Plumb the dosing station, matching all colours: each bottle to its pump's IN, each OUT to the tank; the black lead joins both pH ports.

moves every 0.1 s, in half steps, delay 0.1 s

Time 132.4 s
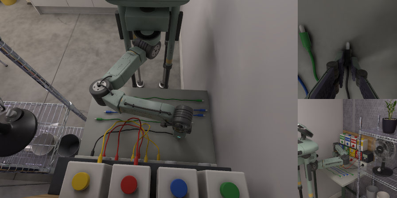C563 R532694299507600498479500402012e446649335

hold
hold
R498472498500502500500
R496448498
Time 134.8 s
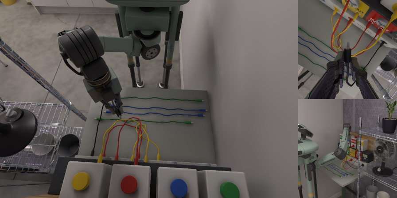C563 R462618303510598483411501455012e423614376

R407544476504528502500e478524519
R425586478511528507500e479532508
R437608477513528509500e479530512
R441610478513528507500e486516518
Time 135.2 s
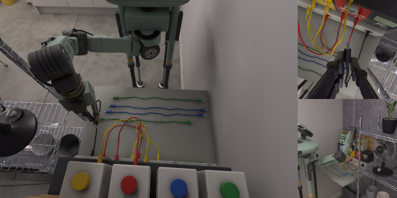C563 R445633298505599487403501474012e418620379

R444608482508528503500e482522518
R445604480502528502500e479536512
R450598469500526500500e482544500
R459582460498522500500e491538487
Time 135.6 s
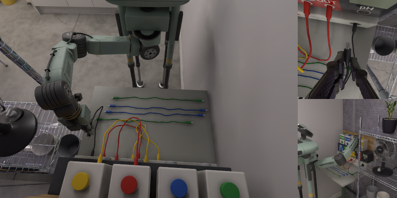C563 R434653294501600491400500493012e415624381

R475552458498516502500
R490526461498510502500
R498512460
R498510460500502500500
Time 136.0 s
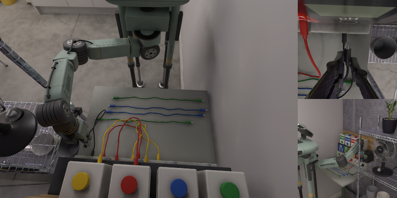C563 R429664284500600490400500503012e415630375

R499506472
hold
hold
hold
